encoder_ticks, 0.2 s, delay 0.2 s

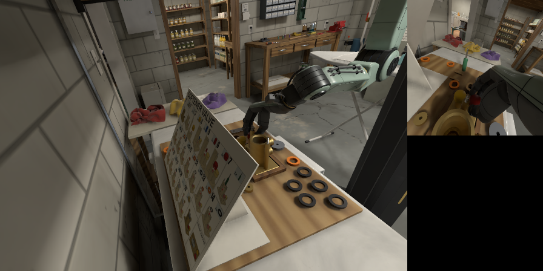R joints -42 -4 105 -42 -92 106, 487 170 86, 31 14 -94, 47 -88 3, 23, tips 16 34 148, 31 73 149, 7 79 149, -13 52 68. Torso joints 806. Base. Camera 499 752 476, 24 -80 -55, -97 -20 -13
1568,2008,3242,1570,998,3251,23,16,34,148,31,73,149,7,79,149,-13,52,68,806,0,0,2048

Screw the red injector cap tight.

1566,2000,3252,1567,993,3256,12,15,34,148,32,74,148,7,80,150,-13,51,68,806,0,0,2048
